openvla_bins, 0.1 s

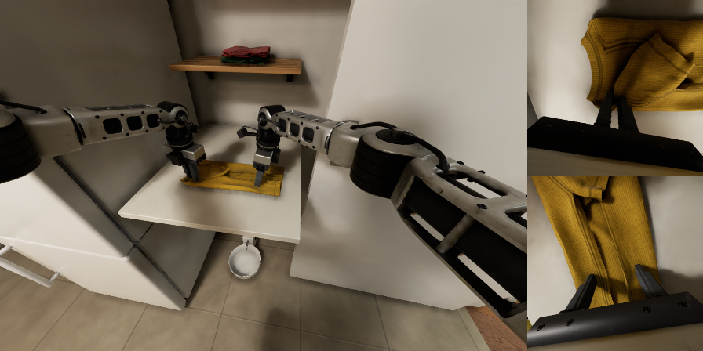R -11 0 601, -16 73 66, 19 -63 75, 69. L -235 4 587, -1 77 64, 94 23 -27, 12. Base. Camera 1266, 0 -76 -65

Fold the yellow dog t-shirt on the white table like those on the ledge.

128 128 128 128 128 128 159 126 128 128 128 128 128 56 128 128 128
